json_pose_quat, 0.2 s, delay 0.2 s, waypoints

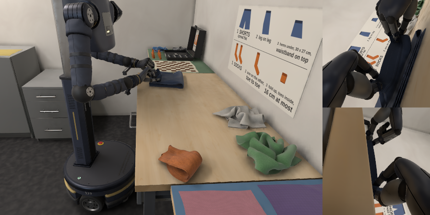R 392 73 194, 93 29 -23, -16 87 47, 0, tips 12 37 125, 17 52 126, 6 45 63, -10 43 56, -22 42 51. L 355 203 195, 87 3 -50, -41 60 -68, 0, tips 12 -38 124, 17 -53 126, 7 -45 63, -10 -43 56, -22 -41 51. Base. Camera 537 -1189 624, -8 89 -45, 99 11 4
{"right": {"position": [0.392, 0.073, 0.194], "rotation": [0.572, 0.079, 0.779, 0.244], "gripper": 0.000, "thumb": [0.012, 0.037, 0.125], "index": [0.017, 0.052, 0.126], "middle": [0.006, 0.045, 0.063], "ring": [-0.010, 0.043, 0.056], "little": [-0.022, 0.042, 0.051]}, "left": {"position": [0.355, 0.203, 0.195], "rotation": [0.454, -0.391, 0.772, -0.213], "gripper": 0.000, "thumb": [0.012, -0.038, 0.124], "index": [0.017, -0.053, 0.126], "middle": [0.007, -0.045, 0.063], "ring": [-0.010, -0.043, 0.056], "little": [-0.022, -0.041, 0.051]}, "base": [0.000, 0.000, 0.000]}

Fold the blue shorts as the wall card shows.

{"right": {"position": [0.386, 0.071, 0.190], "rotation": [0.582, 0.078, 0.770, 0.250], "thumb": [0.019, 0.068, 0.111], "index": [0.023, 0.020, 0.109], "ring": [-0.010, 0.042, 0.056], "little": [-0.021, 0.041, 0.052]}, "left": {"position": [0.347, 0.202, 0.189], "rotation": [0.462, -0.389, 0.767, -0.217], "thumb": [0.019, -0.068, 0.110], "index": [0.023, -0.021, 0.109], "little": [-0.021, -0.040, 0.052]}, "base": [0.000, 0.000, -0.001]}
